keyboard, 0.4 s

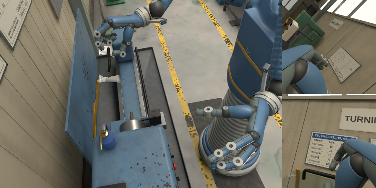R -221 616 771, -51 64 -58, -73 -67 -10, 22, tips 29 41 176, 31 108 178, 11 70 118, -19 65 105. L 144 636 345, -98 18 -5, -3 9 100, 154, tips 26 17 196, 37 -167 199, 7 -168 200, -22 -169 194. Camera 1316, -8 76 64, 99 11 0

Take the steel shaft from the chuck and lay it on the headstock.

R> d24 r30 w27 x1 middle -1 0 0 ring 0 -1 1
